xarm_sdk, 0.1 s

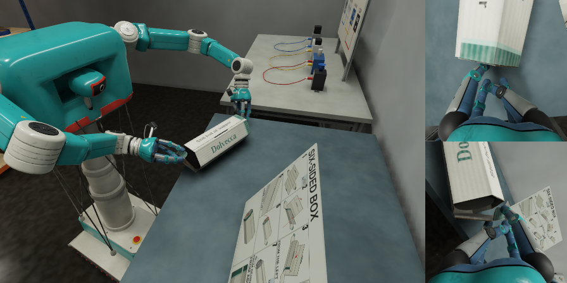R 471 22 885, 87 44 -22, 48 -84 26, 0, tips 0 21 112, 19 0 130, 0 24 130, -18 0 130. L 540 355 862, 21 -44 -87, -80 -59 11, 0, tips 0 -20 113, 25 0 131, 0 -24 131, -18 0 131. Base. Camera 909 -472 1430, -42 68 -60, 86 51 -2
right.set_servo_cartesian([471.4, 21.9, 885.1, 130.4, -70.3, 77.9])
right.set_gripper_position(0)
right.move_thumb(0.0, 20.6, 111.7)
right.move_index(19.4, 0.0, 130.4)
right.move_middle(0.0, 24.3, 130.4)
right.move_ring(-18.3, 0.0, 130.4)
left.set_servo_cartesian([540.5, 355.1, 862.4, 172.9, -28.7, -50.2])
left.set_gripper_position(0)
left.move_thumb(0.0, -19.8, 112.8)
left.move_index(24.8, 0.0, 130.8)
left.move_middle(0.0, -24.1, 130.7)
left.move_ring(-17.9, 0.0, 130.7)
base.move(0.0, 0.0, 0.0)

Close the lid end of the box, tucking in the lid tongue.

right.set_servo_cartesian([471.6, 21.9, 884.9, 130.4, -70.3, 77.8])
right.move_thumb(0.0, 22.1, 110.4)
right.move_index(16.7, 0.0, 130.3)
right.move_middle(0.0, 22.4, 129.5)
right.move_ring(-17.7, 0.0, 130.3)
left.set_servo_cartesian([540.5, 355.4, 862.1, 172.9, -28.6, -50.3])
left.move_thumb(0.0, -20.9, 111.9)
left.move_index(18.8, 0.0, 130.8)
left.move_middle(0.0, -21.1, 130.1)
left.move_ring(-18.7, 0.0, 130.7)
base.move(0.1, 0.0, 0.0)
